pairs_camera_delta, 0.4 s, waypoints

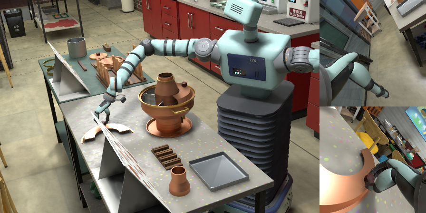R -281 81 1941, 7 90 44, -88 26 -40, 18, tips 12 25 104, 18 56 105, 4 54 105. L 705 165 1451, 7 90 43, 60 -39 70, 81, tips 12 10 103, 18 -89 104, 4 -89 105. Base. Camera 1687, -7 -90 -44

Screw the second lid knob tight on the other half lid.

R: position x=+0 y=+2 z=+0 rotation rx=+2.0 ry=+25.3 rz=+12.1 grip=-15 thumb thumb_x=+3 thumb_y=+17 thumb_z=-5 index index_x=-1 index_y=-12 index_z=-3 middle middle_x=+0 middle_y=-6 middle_z=-2 | L: position x=+0 y=+1 z=+0 thumb thumb_x=+1 thumb_y=+0 thumb_z=+0 index index_x=+0 index_y=+0 index_z=+0 | base forward=+0 left=+0 turn_left=+0.0
